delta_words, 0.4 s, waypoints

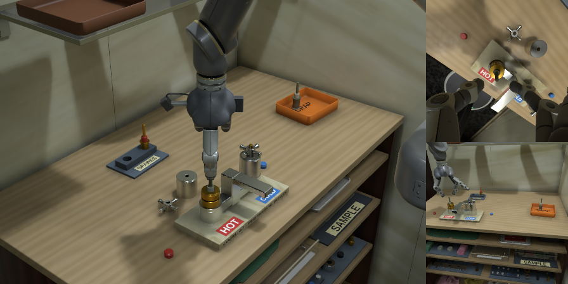R -1 688 1095, 0 100 0, 3 0 100, 47, tips 0 -36 176, 30 125 157, 0 34 178, -30 125 157. Camera 860, 0 51 86, 100 0 0

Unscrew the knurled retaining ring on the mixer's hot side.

R left 1 down 72 tipaway 0 open 1t500502500i500500501m500498500r500500500
